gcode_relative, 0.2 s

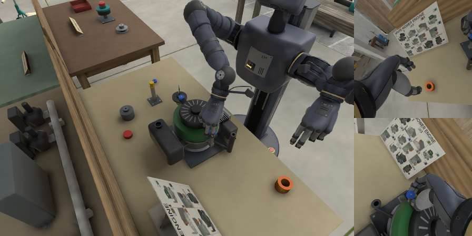R 530 123 955, 0 1 -100, 93 37 0, 19, tips 12 30 124, 23 64 125, 6 64 125, -10 43 56, -22 42 51. L 400 369 1073, 0 0 -100, -98 -22 0, 58, tips 15 -10 125, 24 -83 126, 6 -83 125, -10 -40 66, -22 -39 60. Base. Camera 932 451 1639, -37 -53 -76, -78 62 -4

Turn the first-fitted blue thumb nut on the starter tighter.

T1 G91 G1 X0.3 Y0.3 Z0.0 A0.0 B0.0 C-7.5 S3.5
